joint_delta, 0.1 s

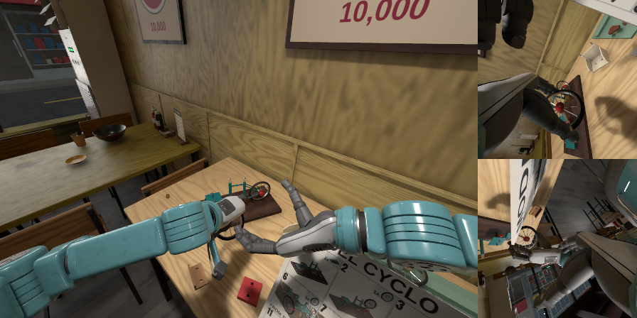R joints 88 53 -84 136 56 -28 -90, 449 -18 320, 80 60 -3, -50 64 -59, 96, tips 15 -16 121, 21 110 122, 4 110 123. L joints 62 30 -66 120 17 -80 30, 526 68 186, 41 18 -89, -75 63 -22, 92, tips 16 7 125, 21 -102 125, 4 -99 126. Torso joints 284. Base. Head 5 31. Camera 167 7 602, 85 7 -52, 8 -100 0

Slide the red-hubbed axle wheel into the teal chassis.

R499500499499499501500499t500500501i500500500m500500500 L500505439489430531467485t501480503i499515503m501505500 B500500500
